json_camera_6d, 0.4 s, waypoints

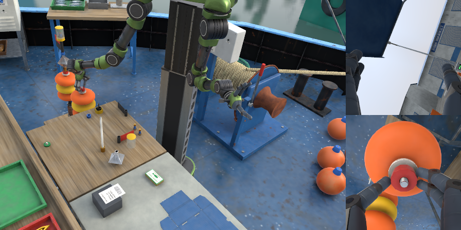R -682 -201 2227, -10 78 62, -36 55 -75, 41, tips 0 -29 144, 12 29 146, -12 29 147. L 334 -63 1323, 30 5 -95, 10 99 9, 126, tips 0 75 145, 12 -74 147, -12 -74 147. Base. Camera 2178, 10 -77 -63
{"right": {"position": [-0.682, -0.201, 2.227], "rotation": [0.929, 0.294, -0.227, -0.358, 0.550, -0.755], "gripper": 0.041, "thumb": [0.000, -0.029, 0.144], "index": [0.012, 0.029, 0.146], "middle": [-0.012, 0.029, 0.147]}, "left": {"position": [0.334, -0.063, 1.323], "rotation": [-0.947, 0.121, -0.296, 0.099, 0.991, 0.087], "gripper": 0.126, "thumb": [0.000, 0.075, 0.145], "index": [0.012, -0.074, 0.147], "middle": [-0.012, -0.074, 0.147]}, "base": [0.000, 0.000, 0.000]}

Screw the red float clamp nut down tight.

{"right": {"position": [-0.681, -0.201, 2.227], "rotation": [0.762, -0.350, 0.545, 0.641, 0.525, -0.559], "gripper": 0.035, "thumb": [0.000, -0.026, 0.145], "index": [0.012, 0.025, 0.146], "middle": [-0.012, 0.024, 0.147]}, "left": {"position": [0.334, -0.064, 1.324], "rotation": [-0.947, 0.120, -0.297, 0.098, 0.991, 0.085], "gripper": 0.126, "thumb": [0.000, 0.075, 0.145], "index": [0.012, -0.074, 0.147], "middle": [-0.012, -0.074, 0.147]}, "base": [0.000, 0.000, 0.000]}
